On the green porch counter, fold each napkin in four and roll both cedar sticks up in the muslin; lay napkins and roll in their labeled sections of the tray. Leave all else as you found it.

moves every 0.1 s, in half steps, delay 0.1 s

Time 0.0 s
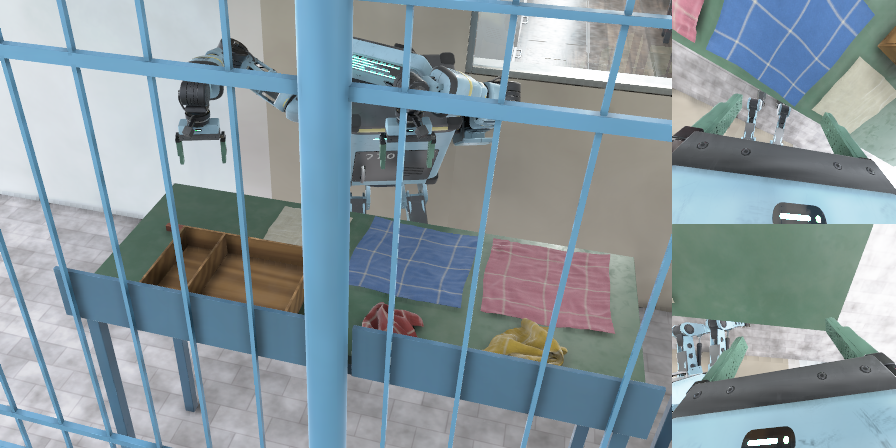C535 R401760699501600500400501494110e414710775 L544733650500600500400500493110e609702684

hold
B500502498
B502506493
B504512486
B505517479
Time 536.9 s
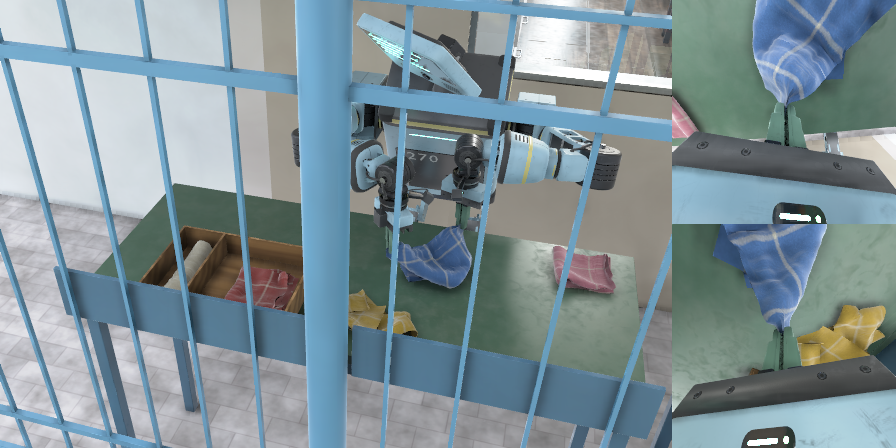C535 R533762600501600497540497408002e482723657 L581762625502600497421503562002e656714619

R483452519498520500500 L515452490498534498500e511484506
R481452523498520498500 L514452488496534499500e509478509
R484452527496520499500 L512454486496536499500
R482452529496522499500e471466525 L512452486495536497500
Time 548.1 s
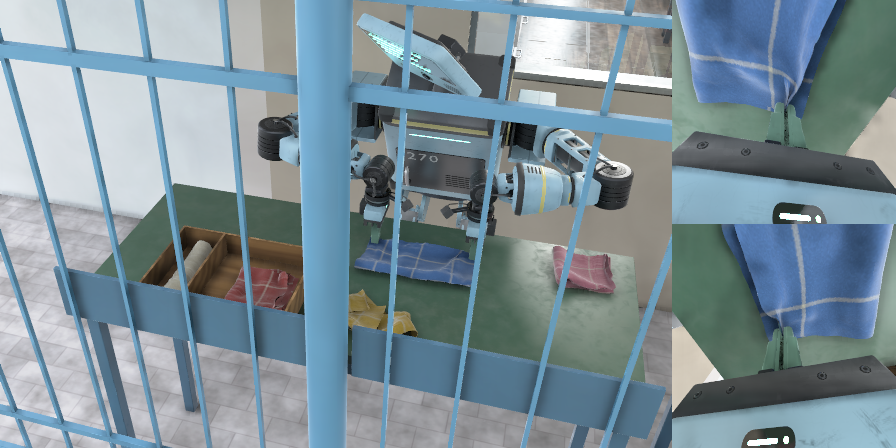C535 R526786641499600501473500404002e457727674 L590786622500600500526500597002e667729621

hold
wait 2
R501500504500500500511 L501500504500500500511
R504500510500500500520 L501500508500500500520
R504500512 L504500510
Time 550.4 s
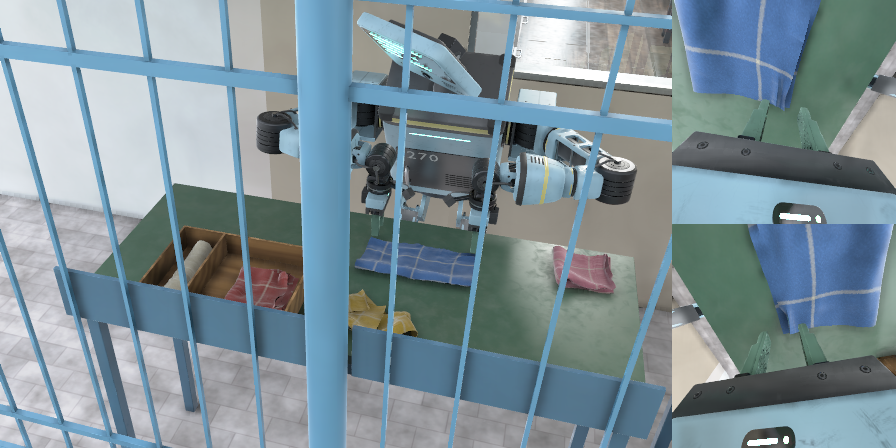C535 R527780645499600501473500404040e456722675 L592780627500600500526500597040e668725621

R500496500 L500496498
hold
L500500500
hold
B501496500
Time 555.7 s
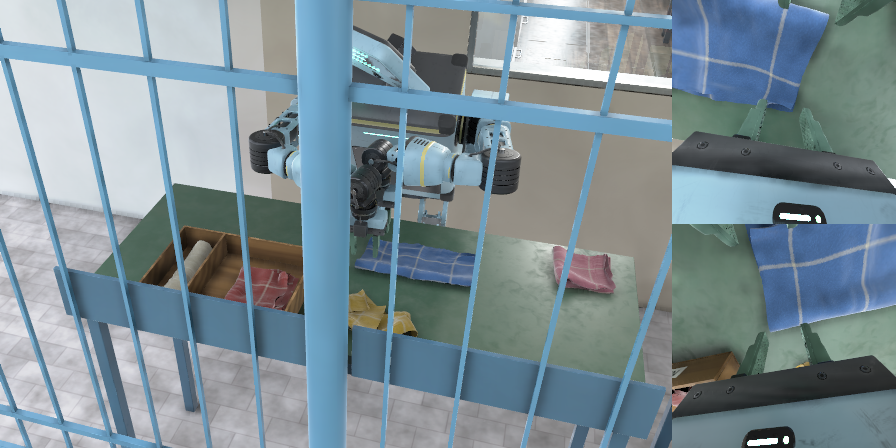C535 R518778614504600503596497474046e453727658 L526778640501599489403504526046e598719620

R498518500 L500516500
R498526500 L500524500
R498528500 L500528500e502508498
R498528500e498508500 L500530498
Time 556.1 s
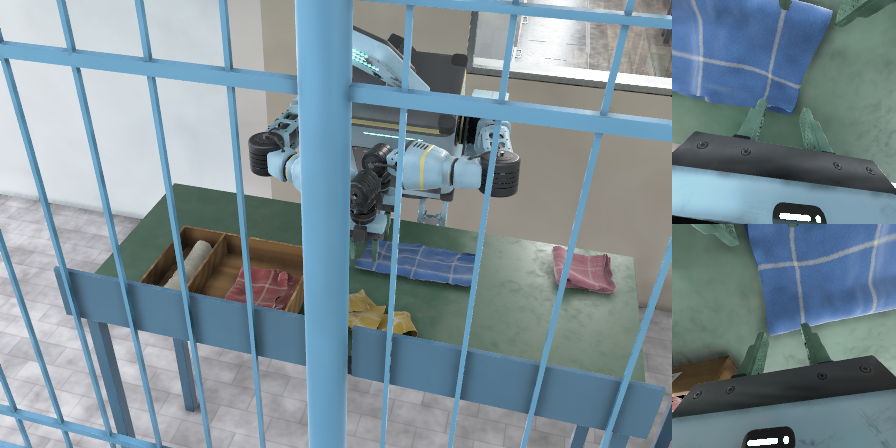C535 R517782614504600503596497473046e453729659 L526782640501599489404504526046e597720620

R498528502 L500526498
R500524502 L500524500
R500522502 L500522500
R500512500
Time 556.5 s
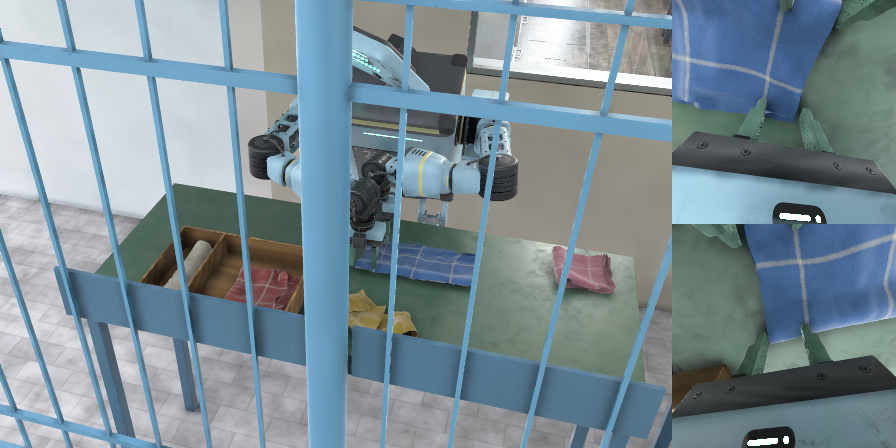C535 R517787615505600503596496473046e452732659 L526787640501599489404504526046e597723620

L500504500
hold
R500500500
hold
R500504500 L500502500
R500506500 L500504500
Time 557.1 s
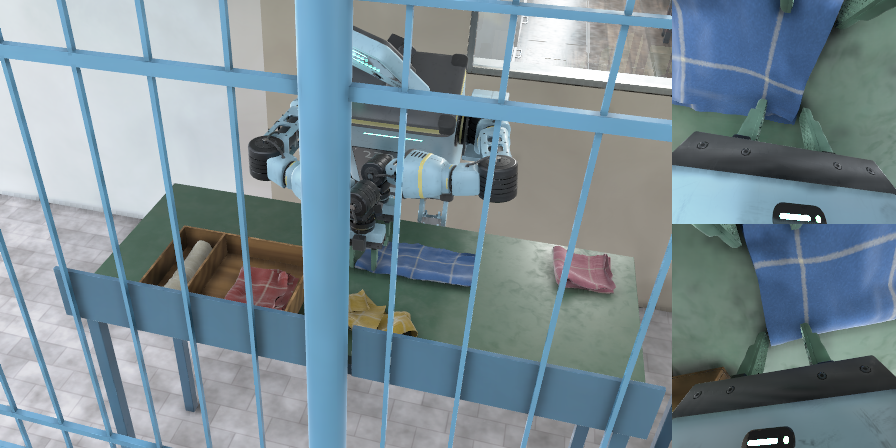C535 R517789615505600503596496473046e452733659 L526788640501599489404504526046e597724620

R500506500 L500504498
R500504500 L500504498
R500506500 L500504500
R500506500 L500506500
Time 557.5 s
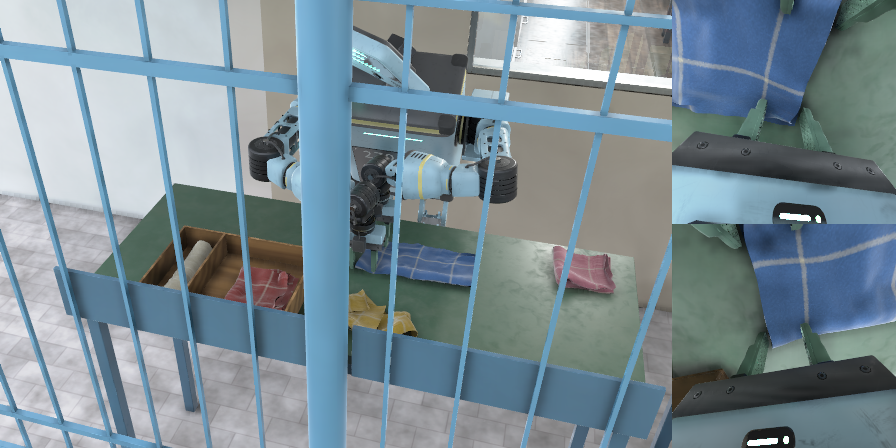C535 R517790615505600503596496473046e452733659 L526789640501599489404504526046e597724620

R500508502
R500508502500500500496 L502506500500500500496
R502506500
R508506499502500498495 L504506497502500500495
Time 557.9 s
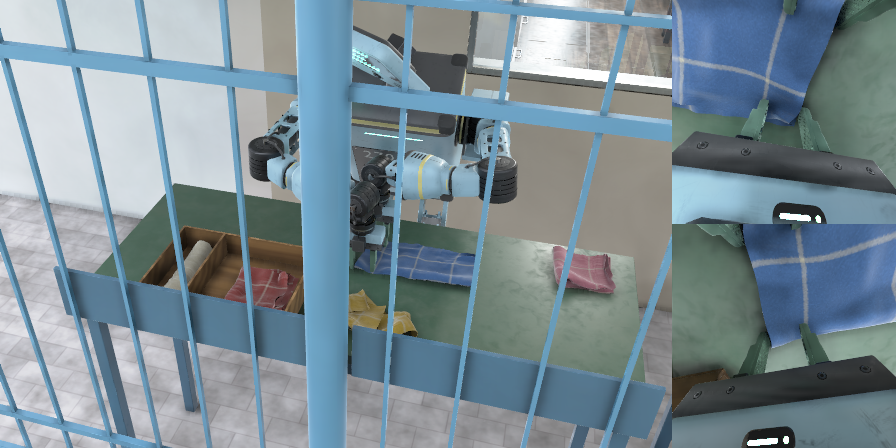C535 R517790615504600503596497473043e452733659 L526789640501599488404504526043e597724620

L506504497
R510506498502500498493 L506504497500500502494
R510504498 L506504497
R508504499500500498496 L506504497500500500497
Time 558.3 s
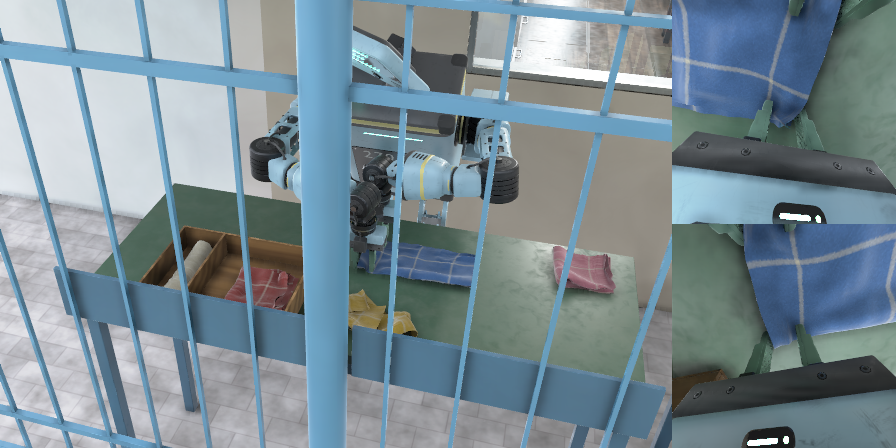C535 R518790615504600503596497473032e453733658 L527789640500599489404503526032e598725620

R506506499 L506504497
R506506499500500500496 L506504497500500500495
R508506499 L508504497
R506504499502500500496 L506504497500500500497
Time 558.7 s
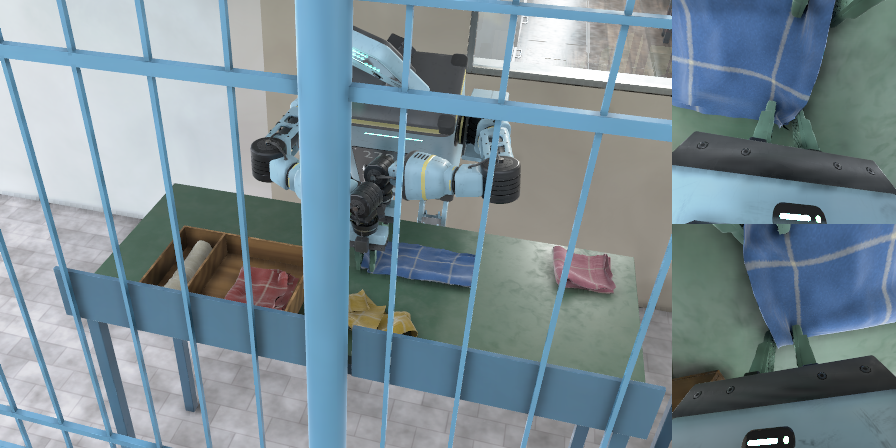C535 R519790614504600503596497473025e454734658 L528789639501599489404504526024e599725620

R504506497 L506504497
R504506497500500500496 L504506497500500500495
R506506499 L506504499
R504506499500500500496 L506504499500500500496
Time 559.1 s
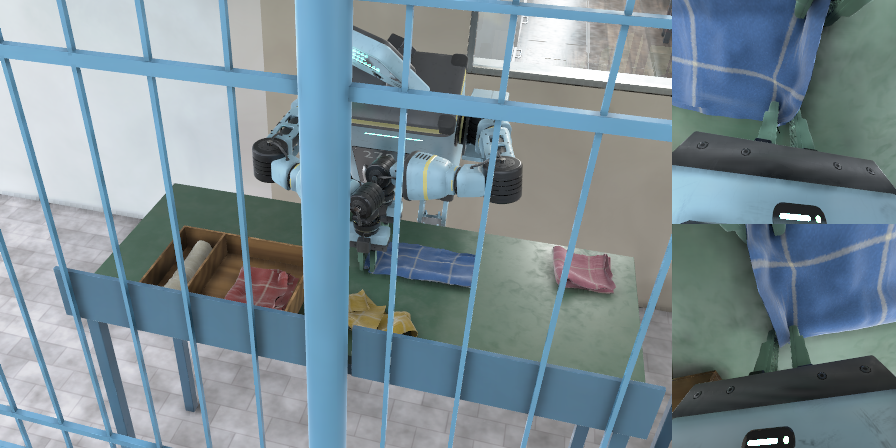C535 R520790614504600503596497473017e455734658 L529789639501599489404504526016e600725620

R504506499 L506506497
R504506499502500500494 L506504497500500500493
R508506497502500500494 L510504496500500500493
R508506497 L510504496500500500495
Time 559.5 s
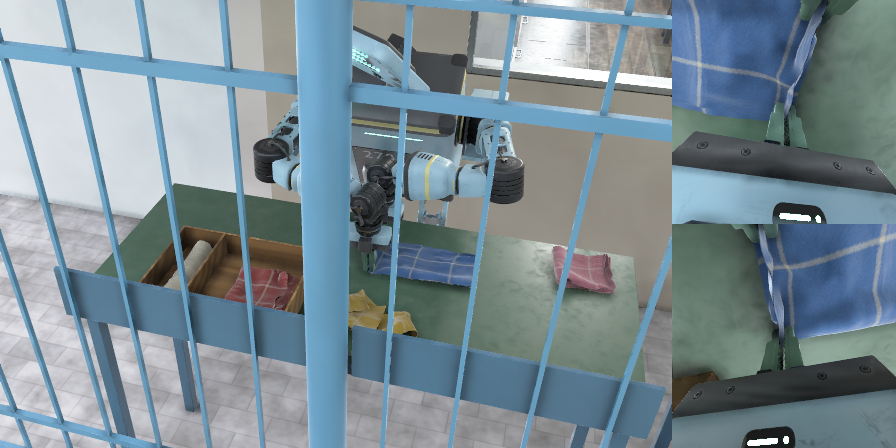C535 R521790614505600503596496473005e456734657 L530789639501599488404504527003e601724619

R506506499 L508504497
hold
hold
L502506500
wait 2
R502496500 L504496499
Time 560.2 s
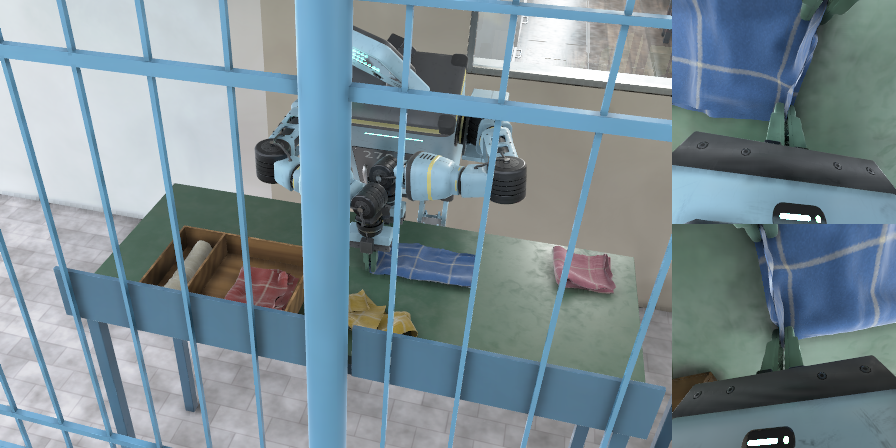C535 R522790613505600503596496473005e457734657 L531789639500599488404503527002e602725619

R504486499 L506486497
R506476497500500500495 L506476497
R506470499 L504472499
R506468499 L504468499
